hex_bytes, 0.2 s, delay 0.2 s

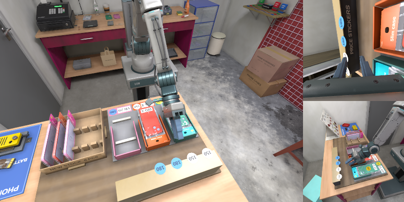R 97 485 279, 18 59 -79, -18 81 56, 32. Base. Camera 595, -1 73 69, 100 1 0

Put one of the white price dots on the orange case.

7C27E38538827E5800B61800800800
